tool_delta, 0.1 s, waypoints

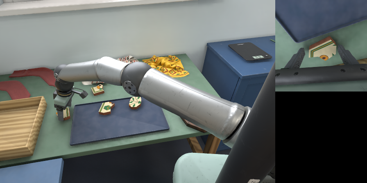R -362 626 630, -26 96 3, -11 0 -99, 85. Base. Camera 650, -2 63 77, 100 3 0

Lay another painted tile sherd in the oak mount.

R500500499500500500475 B500500500
